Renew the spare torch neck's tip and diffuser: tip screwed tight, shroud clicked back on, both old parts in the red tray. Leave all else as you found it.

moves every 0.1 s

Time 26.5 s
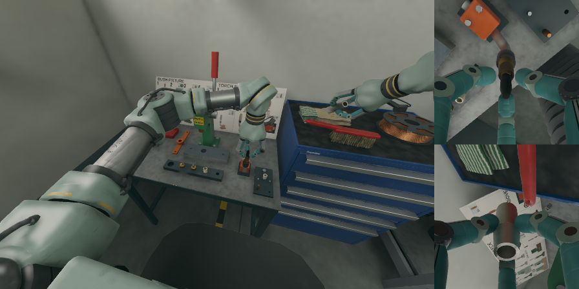C542 R616562370493571570416533457020t500483645i515509645m484510645e634548265 L533599347500600500587500450022t500518646i517490647m484491646e464546333 E514542

Lt500496500i496502500m503502500
Lt500496500i495503500m503502500
Lt500496500m503502500
Lt500496500i495503500m504502500
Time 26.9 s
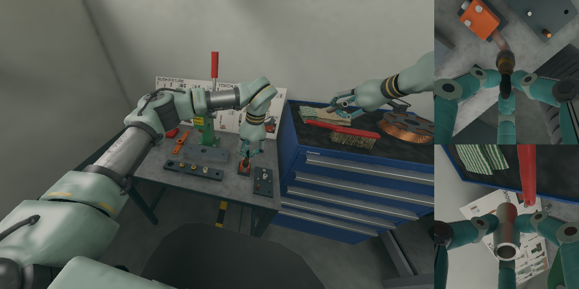C542 R616562370493571570416533457020t500483645i515509645m484510645e634548265 L533599347500600500587500450012t500513646i513493647m487493646e464546333 E514542

Lt500496500i495503500m504502500
Lt500495500i499501499m504502500
Lt500499499i497502498m501501499
Lt500495497i492505495m506504496
Lt500493496i488507494m510506494
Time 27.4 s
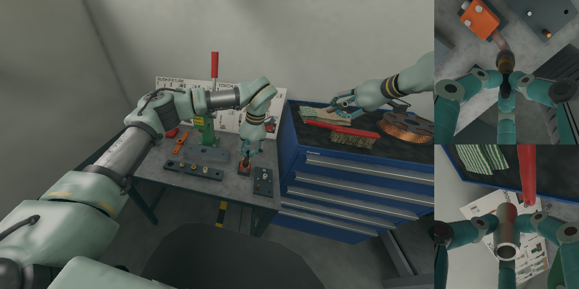C542 R616562370493571570416533457020t500483645i515509645m484510645e634548265 L533599347500600500587500450009t500511646i511494647m489494646e464546333 E514542

L498499499500497500500i489506494m509505495
L498498499500478500500
L498498499500454500500
L498498499499435500500
